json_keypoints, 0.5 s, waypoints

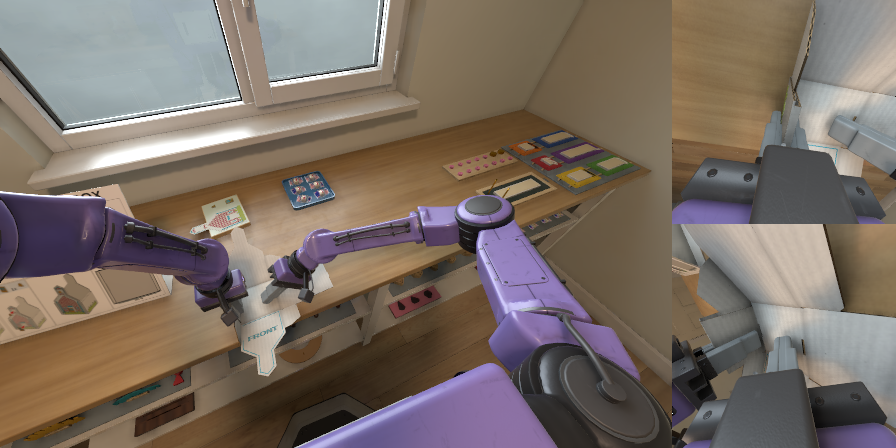R 447 52 15, -5 75 -66, 6 -66 -75, 0. L 438 129 25, 0 0 -100, 8 -100 0, 10. Base. Head -19 49. Camera 121 -26 623, 62 -21 -75, -33 -95 0
{"right": {"points": [453.7, -37.8, 94.3, 446.5, 58.6, 22.5, 447.7, 45.4, 7.5]}, "left": {"points": [437.3, 128.7, 145.4, 438.7, 113.6, 25.4, 436.3, 143.7, 25.4]}, "base": [0.0, 0.0, 0.000], "head": [-0.331, 0.852]}

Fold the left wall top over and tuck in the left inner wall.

{"right": {"points": [453.7, -36.2, 87.5, 445.9, 59.2, 14.4, 447.0, 45.8, -0.4]}, "left": {"points": [437.4, 128.6, 129.8, 438.6, 115.2, 9.8, 436.5, 141.9, 9.8]}}
